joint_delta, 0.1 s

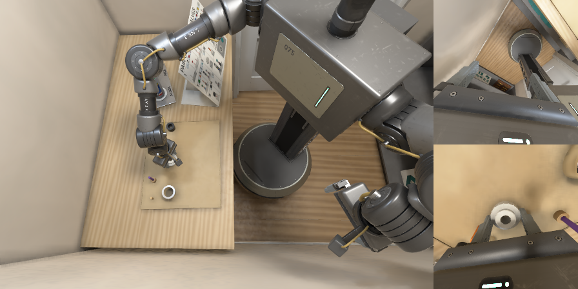R joints 82 18 -124 75 -53 1 32, 557 -211 28, 0 0 -100, 89 46 0, 58. L joints -11 138 39 140 -59 48 160, 304 317 471, -11 0 -99, -23 -97 3, 110. Torso joints 814. Base. Camera 530 178 1045, -17 -29 -94, -79 62 -5

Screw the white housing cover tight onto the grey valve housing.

R510504504513492500505489 L500500500501500500500500 B500500500
